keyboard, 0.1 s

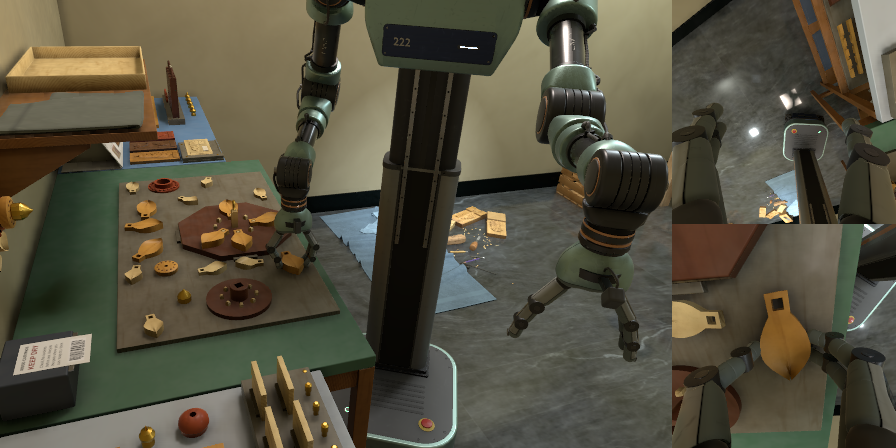R -71 688 1099, -1 100 0, 95 1 32, 47, tips 0 -32 145, 12 32 146, -12 32 146. L 350 458 568, 0 100 0, -98 0 19, 126, tips 0 75 145, 12 -74 147, -12 -74 147. Base. Camera 720, 2 47 88, 100 -5 0

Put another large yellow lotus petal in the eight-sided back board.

R> a2 r7 w4 q1 x16 index 0 -1 0
